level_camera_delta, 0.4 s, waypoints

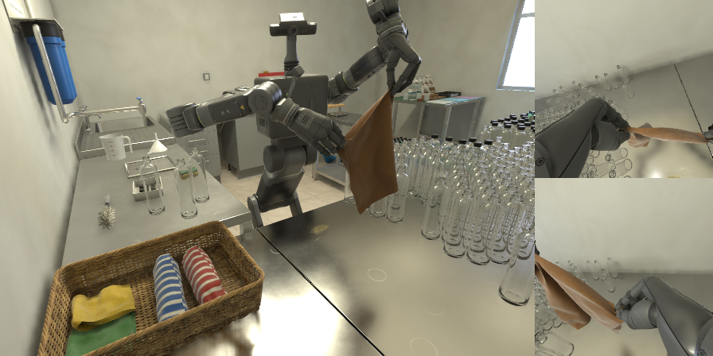R 178 203 726, 66 66 36, 48 0 -88, 0, tips 15 44 124, 22 53 126, 5 51 126, -13 47 121, -27 49 110. L 336 84 803, -25 97 2, -78 -22 59, 0, tips 14 -45 124, 21 -52 126, 3 -47 125, -13 -47 121, -28 -49 110. Base. Camera 604, -2 38 93, 100 4 0

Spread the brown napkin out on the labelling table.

R521515507506505489500t504530485i496479491m500490495r500500500l500501500 L496484503500476507500t505472485i498521491m502508496r500500500l500500500 B500500500
